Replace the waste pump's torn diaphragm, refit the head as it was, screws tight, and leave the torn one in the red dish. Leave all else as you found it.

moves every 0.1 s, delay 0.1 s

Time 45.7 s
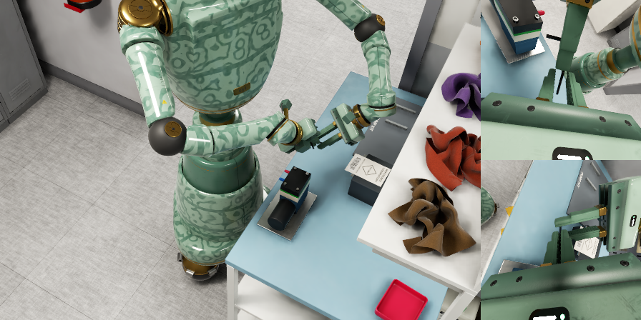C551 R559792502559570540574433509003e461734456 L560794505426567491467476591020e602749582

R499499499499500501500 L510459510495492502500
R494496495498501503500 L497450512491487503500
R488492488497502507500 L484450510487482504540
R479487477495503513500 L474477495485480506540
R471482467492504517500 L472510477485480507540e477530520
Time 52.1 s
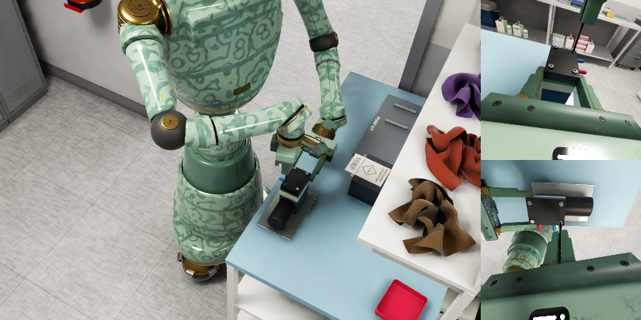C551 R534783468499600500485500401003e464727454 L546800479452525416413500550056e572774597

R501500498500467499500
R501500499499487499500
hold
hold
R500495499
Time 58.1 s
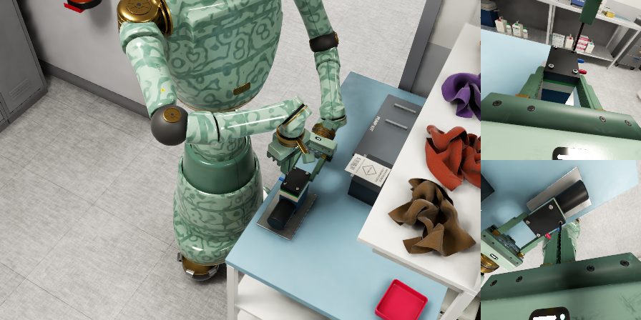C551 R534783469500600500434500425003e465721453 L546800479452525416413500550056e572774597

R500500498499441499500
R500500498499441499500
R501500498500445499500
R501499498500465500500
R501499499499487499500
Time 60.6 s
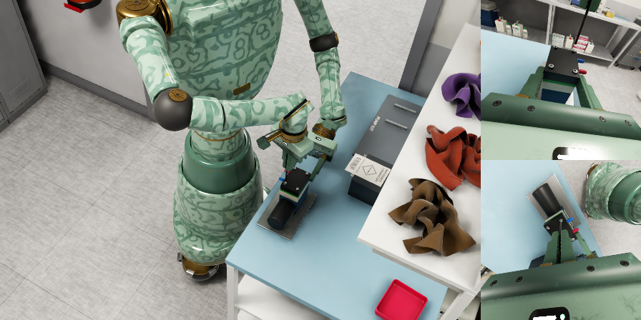C551 R536779468500600500442500582003e468707452 L546800479452525416413500550056e572774597

R500499499500560500500
R499499499500560501500
R499499499500560501500
R499499499500559500500
R499499499500559500500
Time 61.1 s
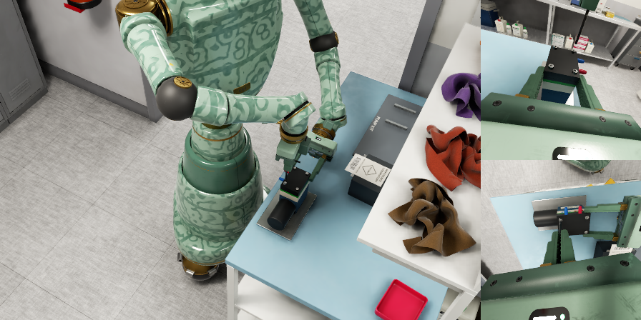C551 R536779467500600500548500588003e470700452 L546800479452525416413500550056e572774597

R498500499500559500500
R498500500500560500500e506480505
R498500501500559500500
R498499500500555501500
R499500500501535501500
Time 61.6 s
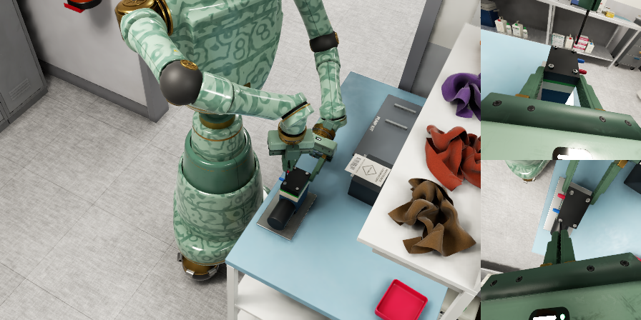C551 R535779467500600500600500497003e473690454 L546800479452525416413500550056e572774597

R500500499500513500500
hold
R499499501
hold
R500500500
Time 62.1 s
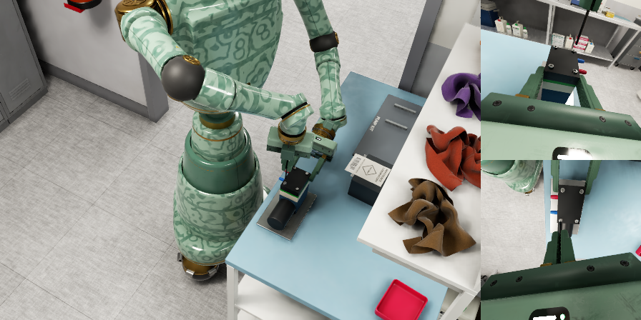C551 R535779467500600500597500476003e474688455 L546800479452525416413500550056e572774597

R500504500
R500509501
R500510501
R500508500500496500500
R500504500500476499500
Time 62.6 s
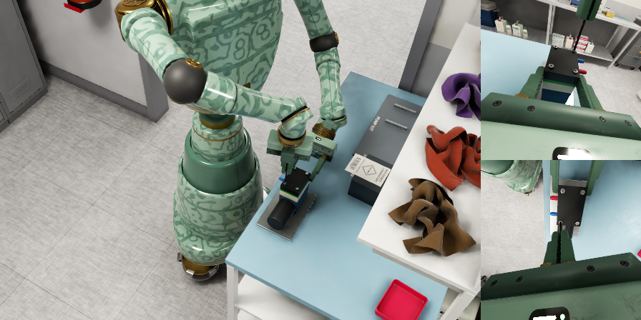C551 R535782467500600500597500477003e474690455 L546800479452525416413500550056e572774597

R501501500500454499500
R501500501500443500500
R501500501500441500500
R501500501500441499500
R501500501501440499500
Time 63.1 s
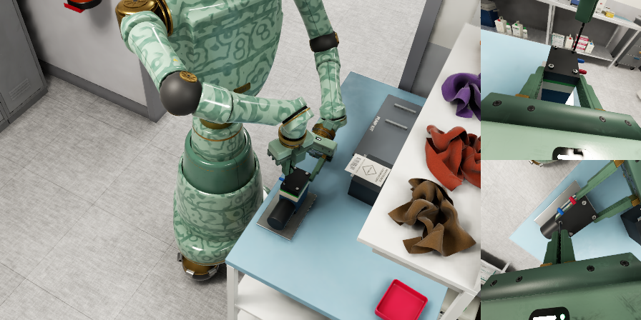C551 R535783467500600500579500562003e472697453 L546800479452525416413500550056e572774597

R501500502500441500500
R501500502500441500500
R500500502500441499500
R500500502500441499500
R500500501500440499500
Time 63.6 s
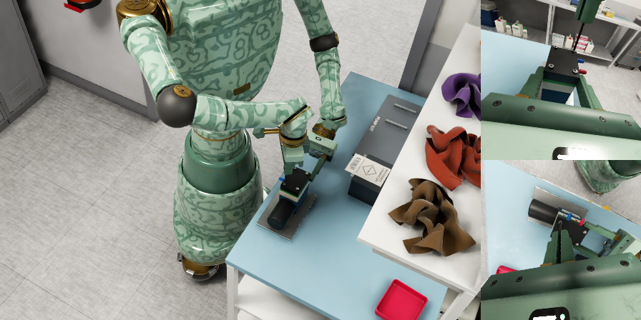C551 R535783468500600500480500598003e469705452 L546800479451525416413500550056e572774597

R500500501500441500500
R499500501500440499500
R499499501500441499500
R499499500500441499500e496509500
R499500500500441499500
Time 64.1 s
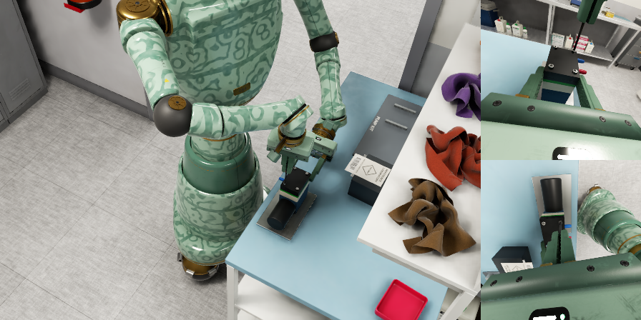C551 R535783469499600500403499526003e467712452 L546800479452525416413500550056e572774597

R499500500499440499500
R499500500499441499500
R499499499500442499500
R499499499500441499500
R499499498500441499500
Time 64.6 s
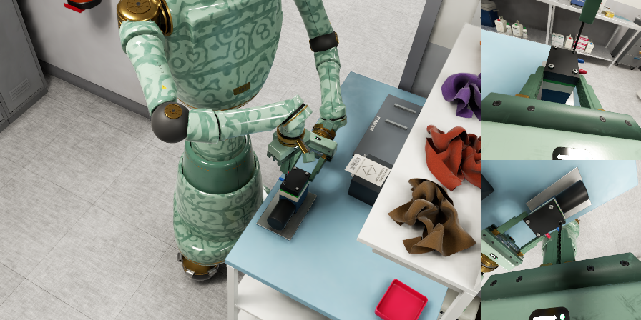C551 R534783469499600500434500425003e465718452 L546800479452525416413500550056e572774597

R500500498500441499500
R500500498500441499500
R500499499499445499500
R500495499499465499500
R500491500500491500500
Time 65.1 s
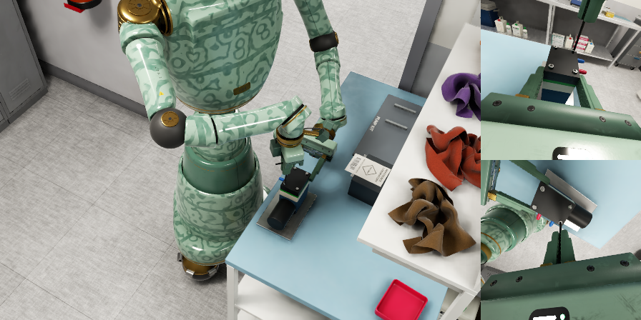C551 R534783468500600500531500405003e464724453 L546800479452525416413500550056e572774597

R500491501500523500500
R500494502500547500500
R500497502501557500500
R500498502501559500500
R501499502500559501500
